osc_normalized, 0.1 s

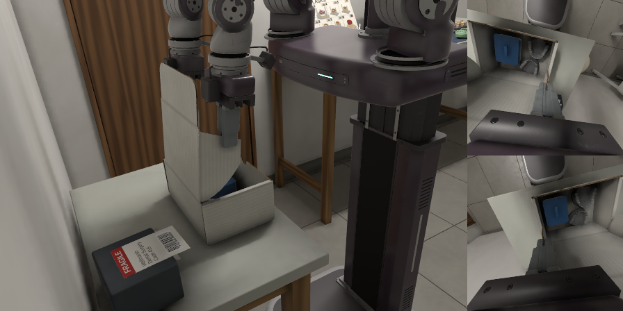R 394 -102 1055, 11 2 -99, 2 100 2, 2. L 393 98 1057, 11 -2 -99, -3 100 -3, 2. Base. Camera 647 672 1346, -37 -81 -46, -89 45 -8

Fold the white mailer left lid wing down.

[-0.036, -0.001, -0.026, 0.026, -0.083, 0.011, 0.93, -0.035, -0.002, -0.025, -0.029, -0.082, -0.013, 0.93, 0.000, 0.000, 0.000]
